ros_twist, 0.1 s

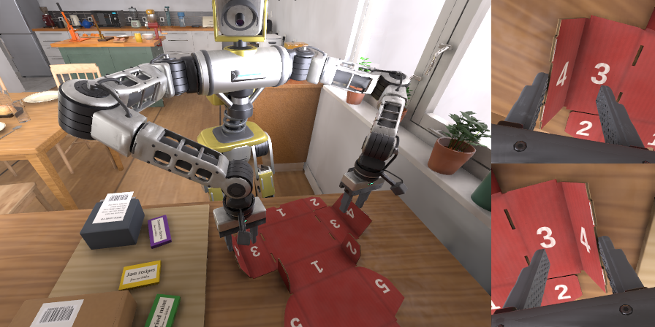R 425 -158 71, 1 3 -100, -5 -100 -3, 52. L 440 195 71, 0 -3 -100, -4 -100 3, 51. Base. Camera 738 -285 564, -74 32 -59, 39 92 1

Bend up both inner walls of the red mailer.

right_twist: {linear: {x: -0.003, y: 0.038, z: 0.012}, angular: {x: 0.28, y: 0.01, z: -0.03}}
right_gripper: {position: 0.030}
left_twist: {linear: {x: 0.002, y: -0.035, z: 0.009}, angular: {x: -0.25, y: -0.01, z: -0.07}}
left_gripper: {position: 0.030}
cmd_vel: {linear: {x: 0.000, y: 0.000}, angular: {z: 0.00}}
